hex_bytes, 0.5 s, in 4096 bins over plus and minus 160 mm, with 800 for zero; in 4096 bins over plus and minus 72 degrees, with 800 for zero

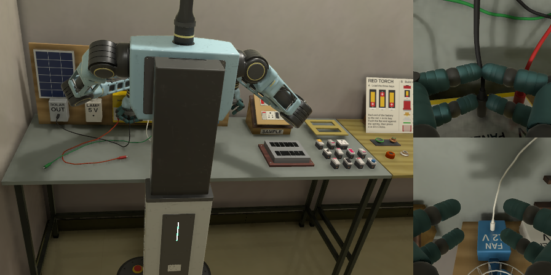R 159 697 1471, -2 99 17, -99 1 -16, 39, tips 19 -28 112, 19 28 112, -19 28 112, -19 -28 112. L -275 814 1508, -15 99 -4, -97 -16 -17, 0, tips 19 6 108, 19 -7 108, -19 -11 107, -19 11 107. Base. Camera 874, 5 49 87, 99 -10 0

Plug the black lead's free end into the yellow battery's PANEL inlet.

8078017FC800800800A618008008008008008008008008008008008007CC7F6800800800800FFF800800800800800800800800800800800800800800800
